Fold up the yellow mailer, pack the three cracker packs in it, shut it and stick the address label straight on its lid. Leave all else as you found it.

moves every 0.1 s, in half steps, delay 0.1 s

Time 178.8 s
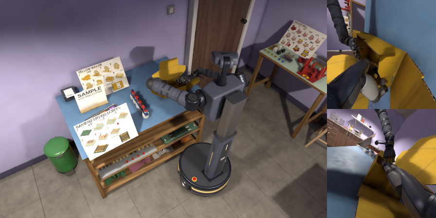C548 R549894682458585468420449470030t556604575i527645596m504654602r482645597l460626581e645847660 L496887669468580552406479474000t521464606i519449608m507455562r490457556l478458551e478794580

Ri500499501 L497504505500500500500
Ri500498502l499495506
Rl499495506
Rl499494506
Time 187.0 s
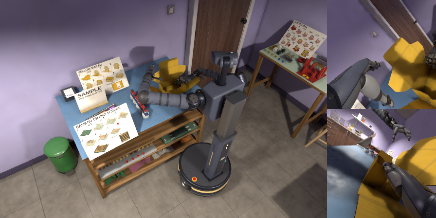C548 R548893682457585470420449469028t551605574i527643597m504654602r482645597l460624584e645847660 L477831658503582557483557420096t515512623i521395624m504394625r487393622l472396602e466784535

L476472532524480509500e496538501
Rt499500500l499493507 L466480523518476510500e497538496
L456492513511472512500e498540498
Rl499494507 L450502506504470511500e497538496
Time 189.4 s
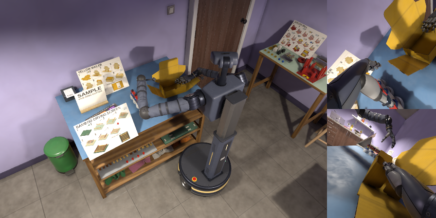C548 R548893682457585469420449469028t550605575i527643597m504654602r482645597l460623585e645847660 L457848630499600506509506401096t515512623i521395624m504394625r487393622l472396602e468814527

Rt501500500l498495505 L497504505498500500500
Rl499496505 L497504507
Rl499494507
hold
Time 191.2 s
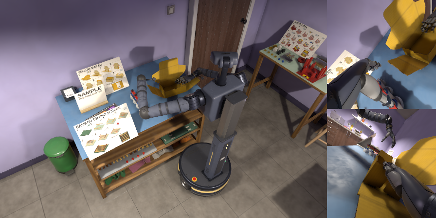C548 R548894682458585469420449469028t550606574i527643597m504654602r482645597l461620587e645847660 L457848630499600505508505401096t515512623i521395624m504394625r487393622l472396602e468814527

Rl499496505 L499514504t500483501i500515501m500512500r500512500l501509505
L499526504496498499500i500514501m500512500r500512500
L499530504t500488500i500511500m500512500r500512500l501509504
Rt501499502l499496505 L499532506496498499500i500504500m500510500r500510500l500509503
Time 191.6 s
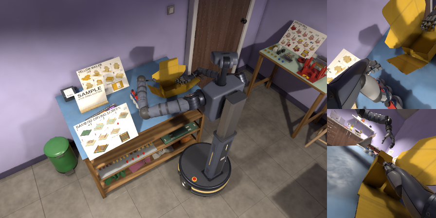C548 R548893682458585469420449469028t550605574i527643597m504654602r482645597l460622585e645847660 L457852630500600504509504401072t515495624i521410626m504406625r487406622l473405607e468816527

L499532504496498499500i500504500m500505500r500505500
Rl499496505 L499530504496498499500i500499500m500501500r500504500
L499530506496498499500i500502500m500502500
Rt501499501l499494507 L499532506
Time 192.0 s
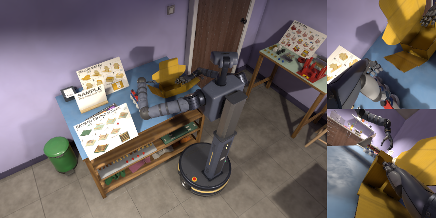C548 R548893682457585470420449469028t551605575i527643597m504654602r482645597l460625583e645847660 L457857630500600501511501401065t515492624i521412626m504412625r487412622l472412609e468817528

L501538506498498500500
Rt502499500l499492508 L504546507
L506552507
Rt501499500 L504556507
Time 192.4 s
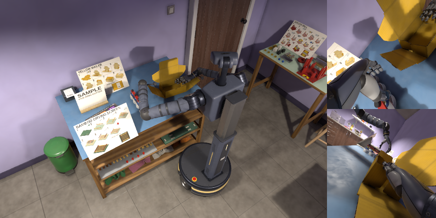C548 R548893682458585470420449469028t551605574i527643597m504654602r482645597l460622586e645847660 L458867631500600500512500401063t515492624i521414626m504414625r487413622l472412609e469820528

Rt500499501 L504556507
Rt500500501l499495506 L508548509500502500500
Rt500500501 L521520514502510500500
Rt499500501l499495506 L532488524506520501500
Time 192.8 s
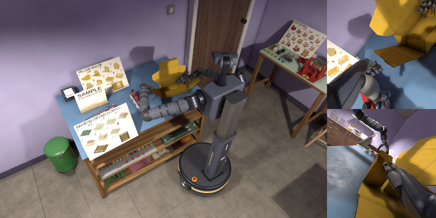C548 R548893682458585469420449469028t551606574i527643597m504654602r482645597l460623585e645847660 L460876632500600500510500401063t515492624i521414626m504414625r487413622l472412609e470824529

Rt501499501l499495505 L541468528512528500500
L545462532514532499500
L545464532516532499500
L543470530518532496500
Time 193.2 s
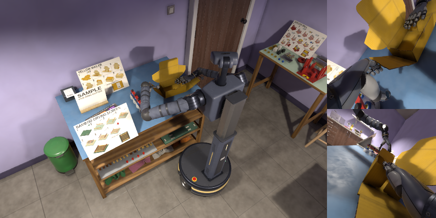C548 R548894682458585470420449469028t551606574i527643597m504654602r482645597l460622585e645847660 L470869637501600510489510401063t515492624i521414626m504414625r487413622l472412609e470824530

Rl500495506 L537482529517532494500
L530488528517532494500e504512518
Rl500495506 L530492528517532492500e504514520
Rt502498501 L533496530516532490500
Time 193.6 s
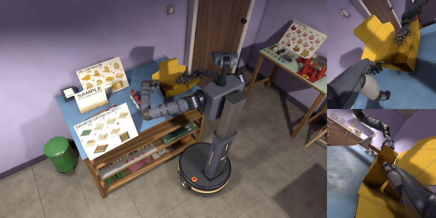C548 R548893682458585470420449469028t551605574i527643597m504654602r482645597l460623585e645847660 L478864643508597522466523409063t515492624i521414626m504414625r487413622l472412609e471826533

L533500530518532490500
Rt501499501l499494506 L535502532518530488500i501500500
Rt500499502 L535504532518530488500
L535506532518530488500
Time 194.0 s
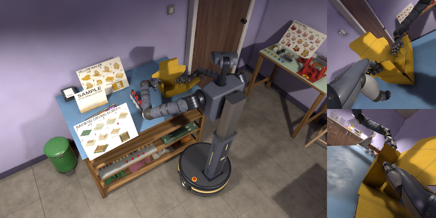C548 R548893682458585470420449469028t551605574i527643597m504654602r482645597l461622586e645847660 L487863649522592532449538423063t515492624i521415626m504414625r487413622l472412609e473832539

Rt499500502 L531512532516530487500i500499500
Rt499500501l498495506 L529518531513530485500i500497500
L524524530513530485500
Rt501499501l499495505 L524528530512530487500i501495499
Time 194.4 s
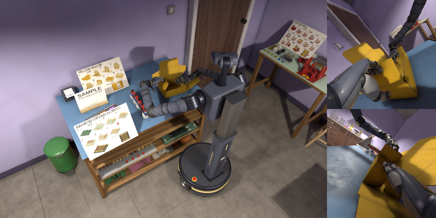C548 R548893682457585470420449469028t550606575i527643597m504654602r482645597l460623585e645847660 L495865656541584536437555445062t515492624i521417626m504414625r487413622l472412609e480840554

Rl499494506 L526538527505530493500
L526548525498528502500i501496500
Rt502498501 L520546518492518512500
Rt502498501 L514536509488508519500i500500501
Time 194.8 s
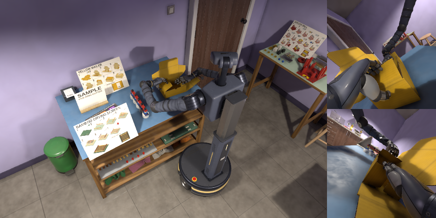C548 R548894682458585470420449469028t551605574i527643597m504654602r482645597l460622585e645847660 L500873660548583528428555458064t515492624i522411625m504414625r487413622l472412609e485841567

L509524506483504526500i499503500
Rt500499501 L507520507482504532500e487474509
L508522509482506532500
Rt500500501l500495505 L507528507484508530500
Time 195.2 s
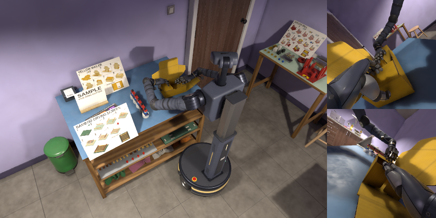C548 R548893682458585469420449469028t550605574i527643597m504654602r482645597l460622586e645847660 L502877660532593518418537456063t515492624i521414625m504414625r487413622l472412609e484838569

L503522505490504518500
Rt499500501l500495506 L499510506495502507500
Rt498500501l500496505
Rl500496505 Lm500501500
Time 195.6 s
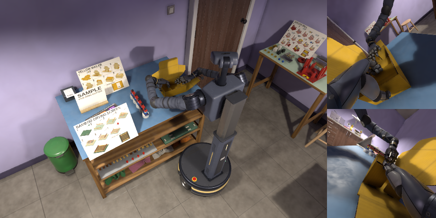C548 R548893682458585469420449469028t550606574i527643597m504654602r482645597l460623585e645847660 L503880660522597511413524457063t515492624i521414625m504413625r487413622l472412609e484835572

Lt500495500i500505500r500504500l500505500
Rt498500502l500495506 L496508503504498507500t500494500i500506500m499500500r500505500
L495510503509498513500i500501500m500500501r500505500l500505500
L493510504509500514500t500495500r500505500l500505500
Rt501499501 L491510504510500516500t500494500i500505500m500502500r500503500l500501500
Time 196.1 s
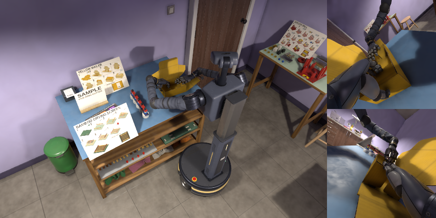C548 R548893682457585469420449469028t551606575i527643597m504654602r482645597l460624584e645847660 L502881660516598515412521457058t516487624i521415625m504413626r487418622l472418609e483836569

L491512506511500516500
Rt502498501 L491512504511498516500t500495499i500507500m500504499r500501500l500499500
Rl500494507 L491512504511498516500t500496500i499507500m500503500r500502500l500502500
Rt500499501 L491512504511500514500t500496500m500503500r500503500l500503500
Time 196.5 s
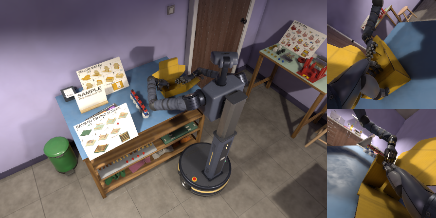C548 R548893682457585469420449469029t552605575i527643597m504654602r482645597l460624584e645847660 L500882661503597524410513458049t516481624i522417625m504416625r487421622l472419609e481836564

R503532495494500493500t499500501 L491510504513500514500t500497500i499507500m500503500r500503500l500503500
R504530497499500494500l500493508 L491510506515498513500t500497500i500507500m500503500r500503500l500503500
R504528497501500494500t498501501 L491508506515498511500t500497500i500507500m500503500r500503500l500503500
Rt498500501l501493507 L493506504t500497500m500503500r500503500l500503500
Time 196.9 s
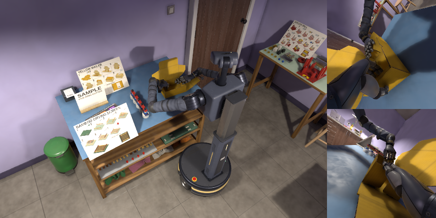C548 R548893683457585471420449468028t551605574i527643597m504654602r482645597l460623585e646847660 L499883661494594533409509458043t516478624i521421625m504419625r487424622l472422609e480837561

Rt499499501l501492508 L496506503503500504500t500497499i500506499m500503499r500503500l500503500
R501528496494498493500 Lt500497499i500507499m500503499r500503500l500503500
Rt500499502l501496504 Lm500502500
Rt501499502
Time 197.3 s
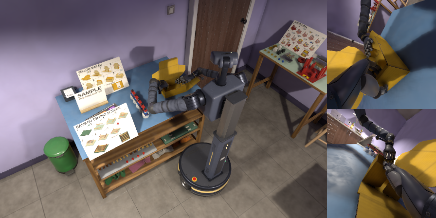C548 R548893683456586472421449467028t550606574i527643597m504654602r482645597l460619589e646847660 L498884661491593537409507459036t516474623i521423625m504423624r487428622l472426609e480838559

R498502502500500500500l501497503 Lt499498500r500501500l500501500
Rl501498502 L498502502m500501500
Rt499499501 Lt500497500i500504500m500502500r500501500l500501500
Rl500501499 Lt500495499i500505500r500501500l500501500
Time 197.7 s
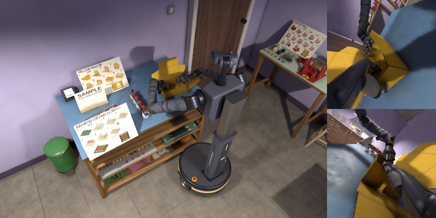C548 R548893683455585473421448466028t551605575i527643597m504654602r482645597l461617591e646847660 L498884662491593536409507458034t515474623i521426625m504424625r487429622l472427609e480838559

Rt498500501l500502498 Lt501493499m500503500r500502500l500502500
Rt498501501 Lt501491498i499507499
Rl500502498 L500502502t501490498i499507499m500503500r500502500l500502500
Rt498500500l500502497 Lt501489498i499508499m500503500r500502500
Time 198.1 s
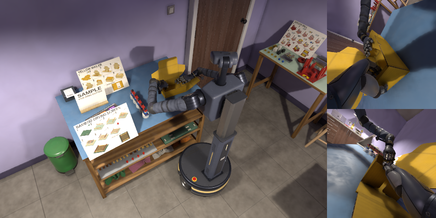C548 R548893683456585473421449466028t551605575i527643597m504654602r482645597l461620589e646847660 L498884662491593536409507458029t516472623i521428625m504427625r487431622l472429609e480838559

Rt498500500l499503497 Lt501488497i500507499m500503499l500502500
R500508498t499500500l499503496 Lt501487496i500508498m500503499r500502500l501502500
R501514496497500496500t503499500 L502502502502500502500t501486496i500508498m500503499r500502500l501503500
R503520493497500495500l500501498 L502502500504500501500t501486496i500508498
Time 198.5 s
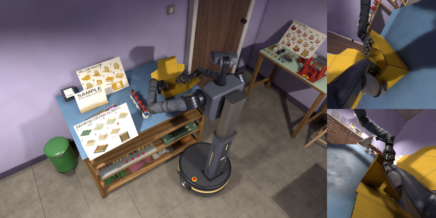C548 R548893683456585472421448467028t550606574i527643597m504654602r482645597l460624584e646847660 L498884662491593536409507458022t516468623i521432625m504431624r488433622l472431609e480838558

R505526493496500493500l501500500 L502500500504500501500t501486496m500502500
R505526493499502494500l501498502 L502502502507500503500t502485496i500507499m500503500r500502500l500501500
R504524497504502497500t502498502l500497504 L501504504510500508500t502485495i500508498l500501500
R504520499508500498500t503497503l500497505 L499506504515500511500t502484494i500509498m500503499r500502500l500502500
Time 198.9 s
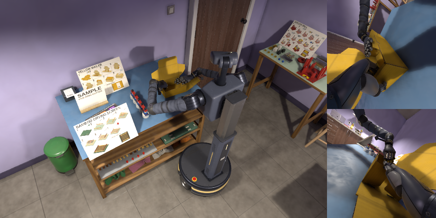C548 R548894682457586472420449468027t550607572i527643597m504654602r482645597l461625581e646847660 L497884661488591541409507458014t516464622i521436624m504434624r488435622l473433609e480839556

R502518500508498498500l500496505 L499506506517500511500t502484494i499509498m500503499r500502500l500503500
R502518500506498499500t503497504l499498503 L499506506516500509500t502484494i499508498m500503499r500502500
Rt502497505l499498503 L497506507514498507500t502484494i499508498m500503500r500502500
R504518497502500498500 L497506507513498503500t502484494i500509498m500503500r500502500l500502500
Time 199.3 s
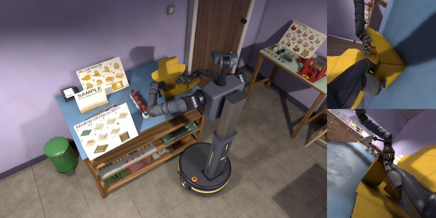C548 R547894683456586476421450465027t549607572i527643597m504654602r482645597l460623585e647847660 L496885662481584550409504458005t516459621i521440624m504437623r488437622l473436609e480840552

L496508509515500501500t503483493i500510497m500504500r500505498
Rt502496505l501496504 L494508509514500499500t503482492i500512496m500505499
Rl501498501 L493510507512498500500t503480491i499513495m500506498r501506498
Rl501496504 L491510508511498502500t503479491r501505498l500503499
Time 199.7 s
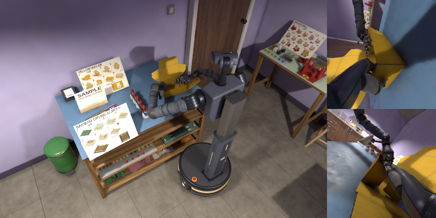C548 R548893683455586476421449465027t548606574i527643597m504654602r482645597l460622587e647847660 L496885663480579558409508459004t516459621i521440624m504438624r487437622l472436610e481843549

R502524500l500501498 Lt503478490
Rl499502497 Lt504477489i499513495m501506497
Rt503498503l499503495 Li499514495m501507497r500506498l501503499
Rl499502496
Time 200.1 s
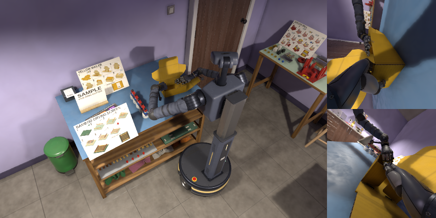C548 R548893683455586477421449465028t547606575i527643597m504654602r482645597l461621588e647847660 L495885663480577561409508459004t515458621i520440624m504438624r488437622l472436609e481843548

Rt503498503l499502496
Rt503497503l499501496 L493516507500498502500t503482492i500511496m500505498r501505498l501502500
Rl499501496 L493530507499498504500t503486494i500509497
Rt503497503l500501496 L493544507496498509500t503488496i500508498m500504499
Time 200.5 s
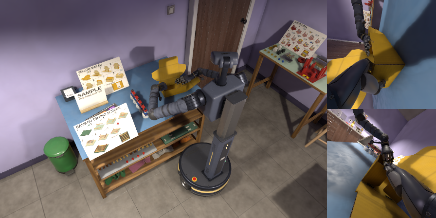C548 R548893683455586476421449466027t547607574i527643597m504654602r482645597l460623585e647848660 L495885663479576561409507459004t515459621i520441624m504439624r487437622l472436609e481843548

Rt506496503l500501499 L493558506494498509500t503490497i500506498m500503499r500503499
Rl500501500 L495554503493498507500t504492498r500502499
Rt506496504l500501501 Lt502490496m500501500r500501500l500501500
Rl501499503 Lt502491496
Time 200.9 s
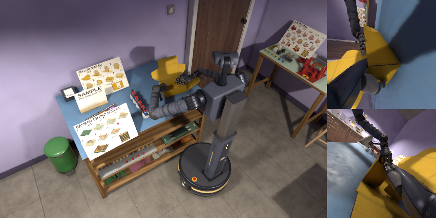C548 R548893683456586475421449466027t547607573i527643597m504654602r482645597l460624583e647847660 L495889664474577559409501458005t514460622i520441624m504439624r488439621l473438609e482844550

Rl500499501 L492540500t503490497i500506499
Rt505496504l500499501 Lt503491497
Rt505496504l500498502 Li500505499
Rl500499501
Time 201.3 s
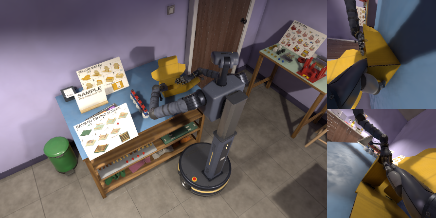C548 R548893683455586476421449466028t548606575i527643597m504654602r482645597l460623586e647847660 L495889664474577558410501457005t513460622i521441625m504439624r488438621l473438609e482844551

hold
Rt506496503 Li500506498
Lt504481492i500511496m500504499r500503499l500501500
Rl500501498 Lt506473487i499516494m500506498r500504499
Rl500501498 L492540500l500502500
Rt506497503l500501498 L492544500t506473486m500507497
Rl499501497 L492548500i500516493
Rt506497502l499502496 L492552500r501504499l500502499
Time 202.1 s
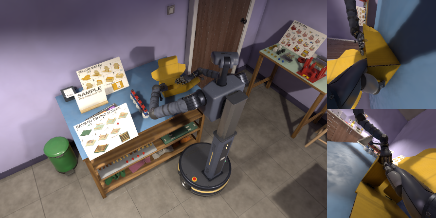C548 R548893683455586477421450466028t548606575i527643597m504654602r482645597l461622587e647847660 L495889664474577557410501457004t513460622i520442625m504440624r487439621l473439609e482844551

Rl499502495
Rt505497502l499503494 L492552500
Rl499503494
Rt506497502l499503494
Rl499503494
Rl499503494
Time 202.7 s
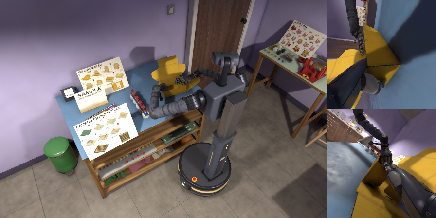C548 R548893682455586476421450466027t547606574i527643597m504654602r482645597l459626582e647847660 L496890664474578557410501457004t512460622i520442624m504440624r488440621l472439609e482844551

Rl499502494
Rl500503494
Rt507496503l500503494
Rl500502494 L492554500
Rl499502495 L492556500
Rl499501495 L492560500
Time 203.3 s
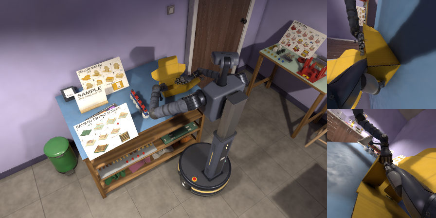C548 R548893682456586476421450466027t547607574i527643597m504654602r482645597l459628578e647847660 L496890664474578557410501457004t512460622i520442624m504440624r488440621l472439609e482844551

Rt507496504 L492562500
Rl500499501 L492564500
Rl501497506
Rt507495504l501496508
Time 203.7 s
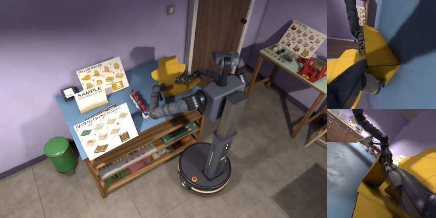C548 R548893682456586476420450466027t547607574i527643597m504654602r482645597l458629574e647847660 L496890664474578557410501457004t512460622i520442624m504441624r488440621l472439609e482844551

Rt508495504
Rl501496505 L492564500503504504500
hold
Rt509495504 L492562500t506475488i500514495m500505498l500501500
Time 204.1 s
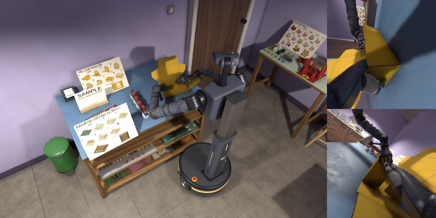C548 R548893682456586476420450466027t547606574i527643597m504654602r482645597l460624583e647847660 L496890664473578557410501457004t512460622i520442624m504441623r488440621l472439609e482844551

L492552500t503488496i500506498m500502499r500501500
L492538500t500501500i500499500m500499500r500499500l500499500
Rt509494504 L492524500
Rt509494504l500499501 L492510500
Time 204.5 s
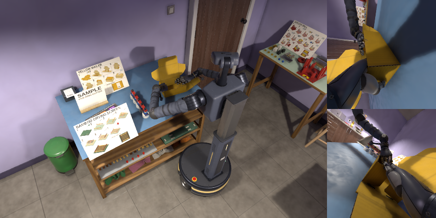C548 R548893682456586475420450466027t550606574i527643597m504654602r482645597l460623585e647848660 L496890664474578557410500457005t512461622i521441625m504440624r488439622l472439609e482844551

R498522500506500499500t509494504 L492504500
R500520502508500500500t506495505
R500520502510498500500t505495505l500500501 L492506502
R500522502510498500500l500501500 Li500502499
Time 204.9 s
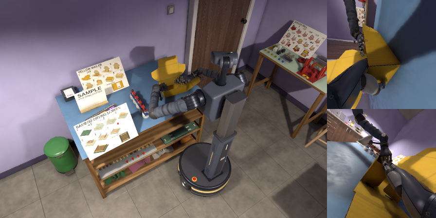C548 R547893683455586476421449466028t553605574i527643597m504654602r482645597l460622585e647848660 L495889664473578557409500458008t512462622i521440625m504439624r488438621l472438609e481844550

R498522502511500502500t505494505 Li500503499
R499522504511500502500t504495505 Lt501501500i500499500m500498501l500498500
Rt505494506 Lt503501501i500500501m500499501l500502500
R500524500508498498500t506494506 Lt503496499i500503499
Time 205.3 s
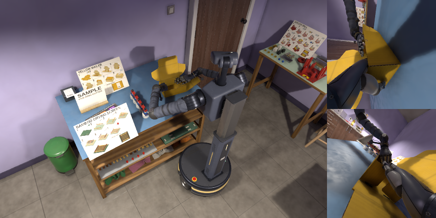C548 R547893685453586480422449464029t553605573i527643597m504654602r482645597l460623585e647848660 L495889664473577558409500458009t513462622i521439625m504438624r488438621l472438609e482844550

Rt505494506 Lt503490497i500507498m500502499r500502500
Lt501506501i501500500m500501500r499500500l500497500
Rt503495507 Lt500508503i500499501
Lt500509503i500499501l500496500
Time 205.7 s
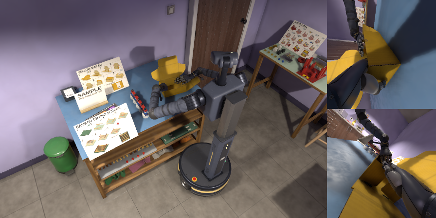C548 R547893685453586480422449463029t554604573i527643597m504654602r482645597l460623585e647848660 L495889664473577558409500458009t515463623i521439625m504438625r487438622l472438609e482844550

Rt502495507 Lt500504501l500499500
Rt498497506 Lt500500499m500501501r501501500
Rt497497506
Rt496498506 L494514499t500494500i500502500m501500500l500505500
